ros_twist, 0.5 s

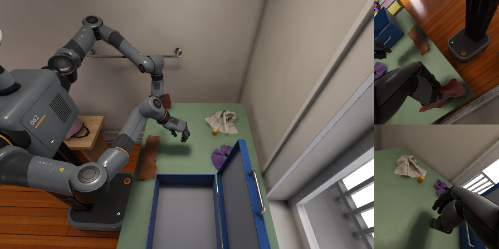R 587 93 114, -1 0 -100, 100 -7 -1, 22, tips 17 28 123, 25 66 124, 6 66 124, -14 66 121. L 440 373 113, 0 43 -90, -1 90 43, 0, tips 16 -34 124, 24 -50 125, 6 -51 125, -13 -48 121. Base. Camera 666 -450 825, -5 65 -76, 100 5 -2

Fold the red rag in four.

right_twist: {linear: {x: 0.000, y: 0.000, z: 0.000}, angular: {x: 0.00, y: 0.00, z: 0.00}}
right_gripper: {position: 0.022}
right_thumb: {thumb_x: 0.000, thumb_y: 0.000, thumb_z: 0.000}
right_index: {index_x: 0.000, index_y: 0.000, index_z: 0.000}
right_middle: {middle_x: 0.000, middle_y: 0.000, middle_z: 0.000}
right_ring: {ring_x: 0.000, ring_y: 0.000, ring_z: 0.000}
left_twist: {linear: {x: 0.001, y: -0.069, z: -0.045}, angular: {x: 0.12, y: 0.00, z: 0.01}}
left_gripper: {position: 0.000}
left_thumb: {thumb_x: 0.000, thumb_y: 0.000, thumb_z: 0.000}
left_index: {index_x: 0.000, index_y: 0.000, index_z: 0.000}
left_middle: {middle_x: 0.000, middle_y: 0.000, middle_z: 0.000}
left_ring: {ring_x: 0.000, ring_y: 0.000, ring_z: 0.000}
cmd_vel: {linear: {x: 0.000, y: 0.000}, angular: {z: 0.000}}
